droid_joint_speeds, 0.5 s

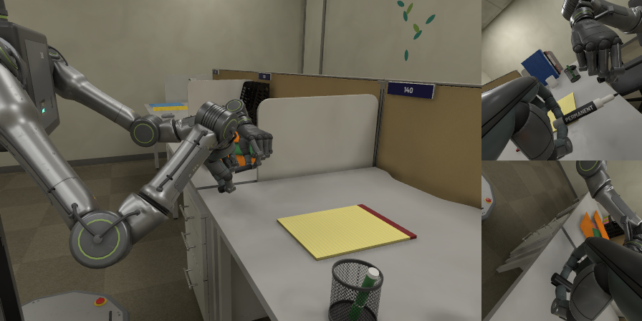R joints 25 30 111 67 -98 -67, 596 -274 101, 37 0 -93, -6 100 -2, 4, tips 20 39 128, 22 69 129, 7 54 74, -12 52 66, -27 50 60. L joints 55 -10 55 56 -77 -60, 714 -183 117, 0 -42 -91, -8 90 -42, 2, tips 21 -40 127, 22 -67 129, 8 -53 75, -12 -51 67, -26 -49 61. Torso joints 666. Camera 347 -1085 437, 32 90 -29, 94 -34 -1

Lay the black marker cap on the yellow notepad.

[0.16, 0.06, -0.57, -0.29, 0.39, 0.14, 1.00, 0.001, 0.008, -0.003, 0.001, -0.007, -0.003, 0.000, 0.000, 0.000, 0.000, 0.000, 0.000, 0.000, 0.000, 0.000, 0.00, 0.00, 0.00, 0.00, 0.00, 0.00, 1.00, 0.000, 0.005, 0.003, -0.002, -0.004, 0.003, 0.000, 0.000, 0.000, 0.000, 0.000, 0.000, 0.000, 0.000, 0.000, 0.000]
